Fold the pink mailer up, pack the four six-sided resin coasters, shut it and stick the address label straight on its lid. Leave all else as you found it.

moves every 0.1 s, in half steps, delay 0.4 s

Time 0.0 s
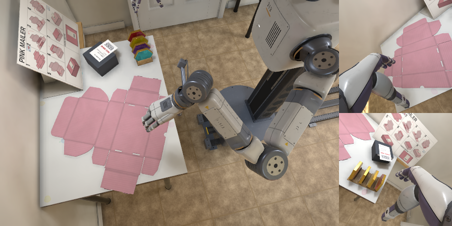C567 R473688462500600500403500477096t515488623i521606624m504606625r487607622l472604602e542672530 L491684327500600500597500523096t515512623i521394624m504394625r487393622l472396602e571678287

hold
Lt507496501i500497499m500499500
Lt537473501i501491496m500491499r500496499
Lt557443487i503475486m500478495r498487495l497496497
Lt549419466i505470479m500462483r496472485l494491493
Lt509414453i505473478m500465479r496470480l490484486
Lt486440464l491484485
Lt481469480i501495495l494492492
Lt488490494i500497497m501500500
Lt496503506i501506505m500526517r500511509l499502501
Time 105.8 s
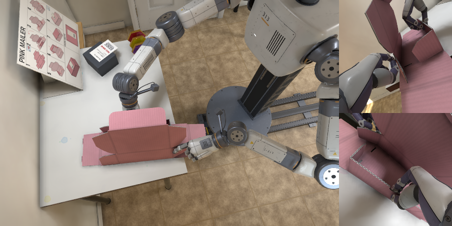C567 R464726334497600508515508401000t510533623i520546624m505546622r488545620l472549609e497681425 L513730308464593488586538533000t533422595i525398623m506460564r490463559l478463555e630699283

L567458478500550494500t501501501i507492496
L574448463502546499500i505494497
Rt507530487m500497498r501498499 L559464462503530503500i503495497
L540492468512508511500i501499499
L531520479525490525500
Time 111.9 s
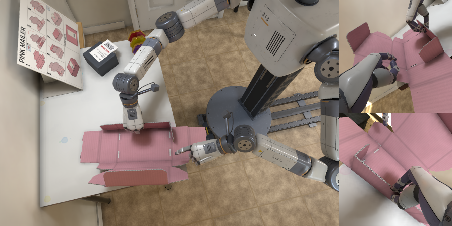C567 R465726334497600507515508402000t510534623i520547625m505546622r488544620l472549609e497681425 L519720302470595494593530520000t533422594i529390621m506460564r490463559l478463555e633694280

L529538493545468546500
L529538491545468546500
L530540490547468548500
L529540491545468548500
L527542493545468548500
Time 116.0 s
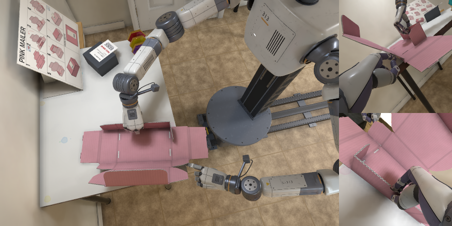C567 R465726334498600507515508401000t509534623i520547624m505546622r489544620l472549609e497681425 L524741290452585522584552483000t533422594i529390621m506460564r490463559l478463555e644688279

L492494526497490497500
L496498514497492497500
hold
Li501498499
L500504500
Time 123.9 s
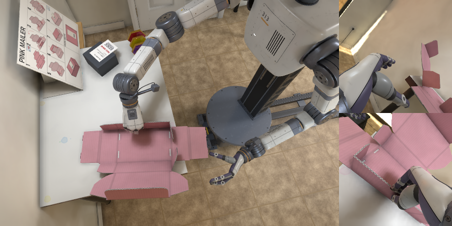C567 R465726334498600507515508401000t509533623i520547624m504545621r488544620l472549609e497681425 L541743294400500505505517598096t515512623i521394624m504394625r488394622l473399604e659731352

L449490498501502504500
L467470496505502503500
Rt499527489i498482491m501494497 L482450491511500501500
L484442489515500499500
Rm502493496 L473442488516502499500
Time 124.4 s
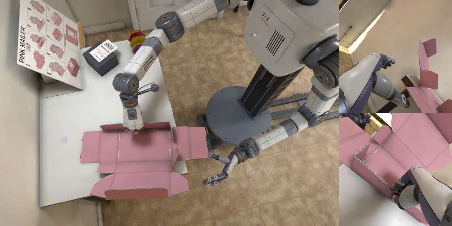C567 R465726334498600507515508401000t509533623i520547624m504545621r488544620l472549609e497681425 L533742294400498506506517598096t515512623i521394624m504394626r488393622l472398604e652734351

L453450486516504497500t501500500
L438460484515506493500
L425478484516508491500e410508502
L421492484516510491500t502498501e420504480
L422500486516508493500e433500467
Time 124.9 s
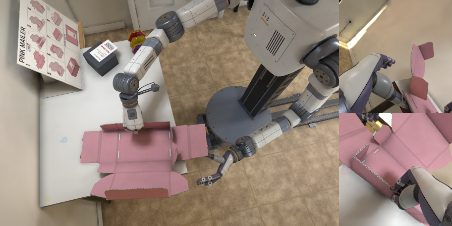C567 R465726334498600507515508401000t509533623i521546624m503545621r488544620l472549609e497681425 L526730293400496507507508599096t514513623i521394624m504394626r488393622l472398604e644736357

L428498492517508494500e444498464
L438490497518510496500t501497501e453496465
L451480503518510496500e458496476
L466470513516508499500t501497501e471496488
Rt500529488i498482490 L478462522515506499500e480496496
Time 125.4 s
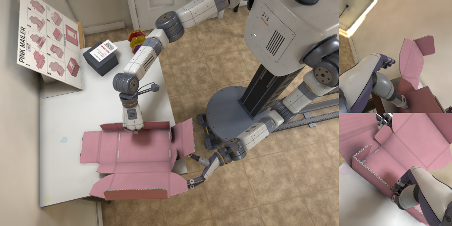C567 R465726334498600507515508401000t509533623i521546624m503545621r488544619l472549609e497681425 L510724290401501514514495599096t515514622i521394624m504394626r488393622l472398604e624737355

L486460528510504499500e489498499
L487462532508504498500e491498499
L491466530e495500497
L492466528504502499500e498500494
L495470525t501500500e499500492
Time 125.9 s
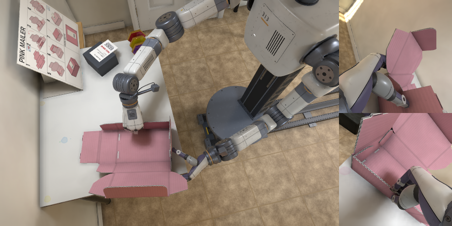C567 R465726334498600507515508401000t509533623i521546624m503545621r488544619l472549609e497681425 L498718292403500523522479595096t515511623i521394624m504394626r488393622l472398603e616737349

L494474521e501500491
Lt500501500
hold
L497502499
hold
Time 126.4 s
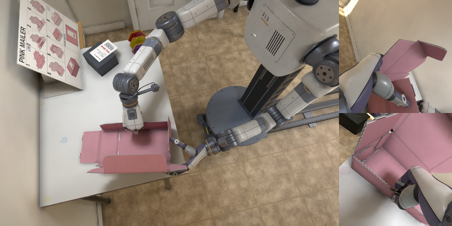C567 R465726334498600507515508401000t509533623i520546624m503545621r488544619l472549609e497681425 L496709300403500525524475594096t516511623i521394624m504394626r488393622l472398603e615736348

Lt501498501i500502501m500503500r500502500l500501501
Lt497494500i500506501m500515501r499509501l500507504
Lt494494500i501515504m500516501r499516503
Lt492495499i502516503m500516500r499516502
Lt491498499i500516502m500515499r500516501
Li499508500m500515498r500512500
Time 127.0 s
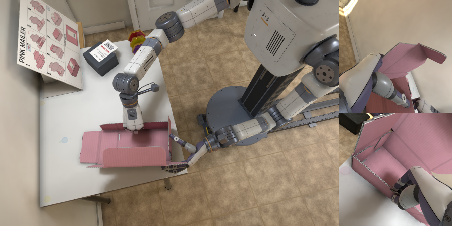C567 R465726334498600507515508401000t509533623i520546624m503545621r488544619l472549609e497681425 L496707301403500525524475594096t516512623i521394624m504394626r488394622l472398603e615736347

Lt497499500i499505500m500515497r501514499
Lt503500500i500504499m500514496r501514498
Lt509501501i500504499m501512498r501512498
Lt514501501i500504499m501504501r501508497
Lt516501501i500505499m500496503r500502498
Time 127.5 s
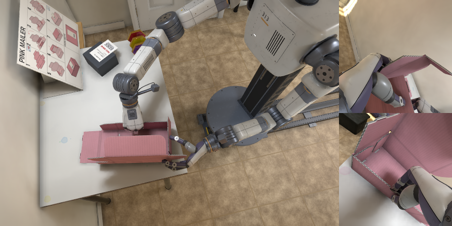C567 R465726334498600507515508401000t509533623i520546624m503545621r488544619l472549609e497681425 L496707301403500525524475594073t506506623i522416628m504419625r487417624l472405607e615736347

Lt513500500i500505499m500491503r500496498
Lt506500500m500494502r499493498
L497502499502500499500t497497500m500498500r499492498
Lt489492500r499493500
Lt484491500r500498502
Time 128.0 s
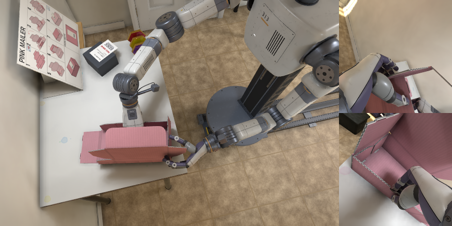C567 R465726334498600507515508401000t509533623i520546624m503545621r488544619l472549609e497681425 L496707301403500525524475594066t519508624i521422627m504431624r488430621l472405607e615736347

Rt501529488r500501500 L499502498500500500500t484492499r500503502
Lt487495499r500505501
L497502499t495498500r500504500
L483508493503498503500t505500501e491498497
L467516488506496504500t514501501r501504500e480496490
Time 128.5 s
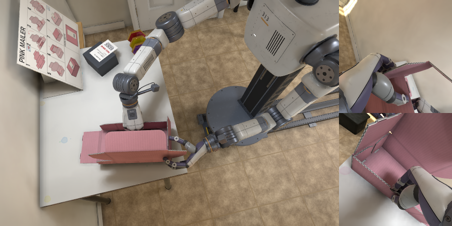C567 R465726334498600507515508401000t509533623i520546624m503545621r488544619l472549609e497681425 L496707301403500525524474593061t515502624i521426626m504425625r487420621l472405607e615736347

Rt500528488 L458528486507498502500t519501501r501504500e483494474
L461538490506504498500t518500500r500501500e494492456
L470546497504512492500t514500499r500499500e514488426
L482550502499522485500t505499500r499497500
L497548505493530479500t497499500r499497500
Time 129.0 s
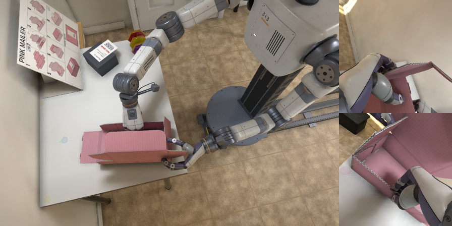C567 R465726334497600507515508401000t509533623i520546624m503545621r488545619l472549609e497681425 L493708300403498524524473593059t510500624i521426626m504426625r487426621l472405607e613736346

L511546507490534476500
L511532507492524482500r500502500
L506520504496512489500m499504500r500505500
Lm499506499r501507500
Lm499508499r501509499
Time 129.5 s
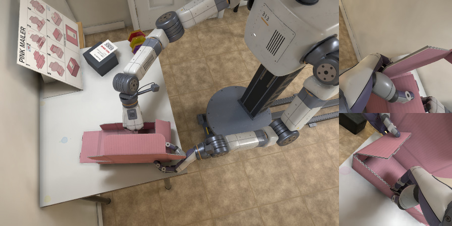C567 R465726334497600507515508401000t508533623i520547624m503545621r488545619l472549609e497681425 L487719300407505537534470589062t532502623i521426626m504425625r487423622l472405607e617732326

hold
hold
hold
R499506503497498497500t499520493i499487494m502495497
R499500504495498497500t500506498i500496498m501499499
